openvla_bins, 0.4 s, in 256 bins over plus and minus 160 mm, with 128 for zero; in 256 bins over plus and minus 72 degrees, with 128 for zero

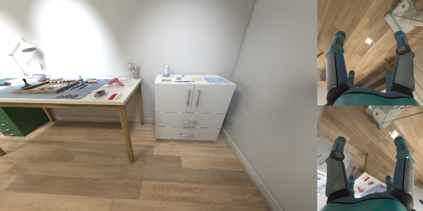R -1 -213 171, 0 88 47, -99 -5 10, 126, tips 0 -73 123, 72 0 123, 0 72 123, -72 0 123. L -435 -171 167, -1 88 47, 99 6 -9, 126, tips 0 73 123, 73 0 123, 0 -73 123, -73 0 123. Base. Head 6 28. Camera 275, 0 -88 -47

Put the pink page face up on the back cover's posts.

129 128 128 128 128 128 255 128 128 128 128 128 128 128 128 128 128 128 128 129 128 128 128 128 128 255 128 128 128 128 128 128 128 128 128 128 128 128 157 131 106 128 128
